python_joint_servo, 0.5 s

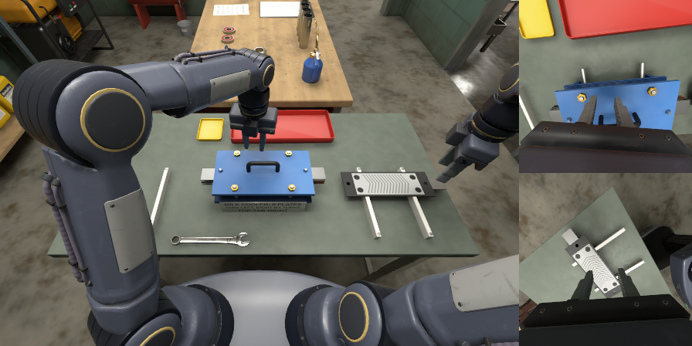R joints 8 3 -16 94 -18 76 -81, 361 -429 1015, 0 0 -100, -87 50 0, 45. L joints -37 38 -11 81 -12 71 22, 478 14 966, 0 0 -100, -18 -98 0, 32. Torso joints 450. Base. Head 0 55. Camera 44 -1 1453, 57 0 -82, 0 -100 0
right.servo_j([0.139, 0.054, -0.287, 1.635, -0.317, 1.320, -1.417])
right.gripper.move(0.045)
left.servo_j([-0.644, 0.672, -0.187, 1.419, -0.207, 1.233, 0.391])
left.gripper.move(0.032)
torso.move(0.450)
base.move(0.000, 0.000, 0.000)
head.move(0.001, 0.962)

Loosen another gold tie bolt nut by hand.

left.servo_j([-0.560, 0.746, 0.059, 1.329, -0.339, 1.288, -0.445])
